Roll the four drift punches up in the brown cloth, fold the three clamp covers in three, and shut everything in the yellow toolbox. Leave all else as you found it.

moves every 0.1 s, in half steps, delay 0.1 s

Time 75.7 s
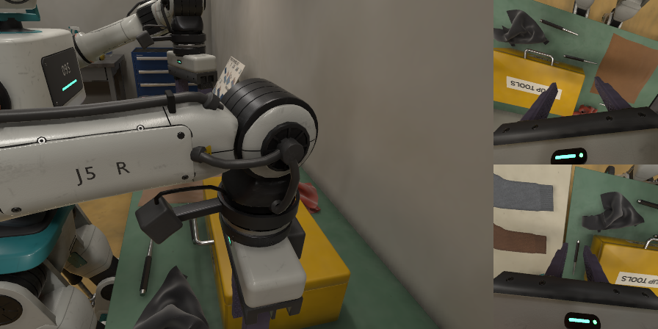C528 R505590303497600506474494596037e436523275 L473564401503600501436502577087e438505467

R519568519 L486516498500466500500
R516572517 L486516498498468498493
R512570514502498498500 L488516500498470498500
R508564511 L490518500498470498493
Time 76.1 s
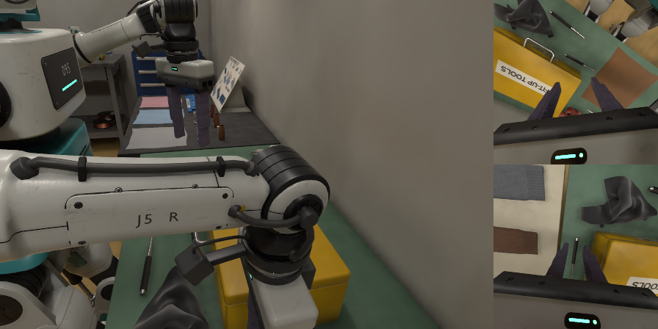C528 R510605308497600508474492596034e442525278 L470568401504600501418503557071e438505469

R505552509 L490522500498472498500
R501536504 L490522500498472498494
R500518502 L492524501498472500500
R500506500 L492524499500474500494
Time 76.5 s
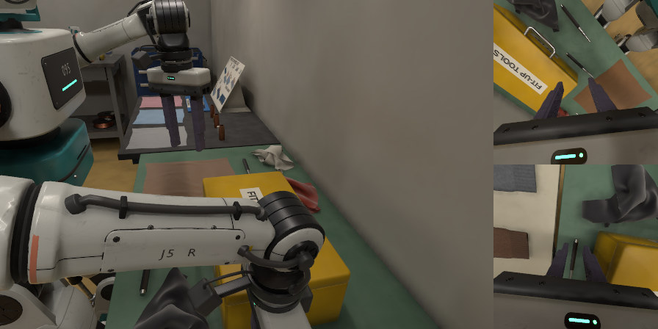C528 R511617310497600509473491596034e445528280 L468572401506600501407505537058e438505470

L492526499500476498500
L494528499498476498495
L496528501498476498500
L496528501498478498496
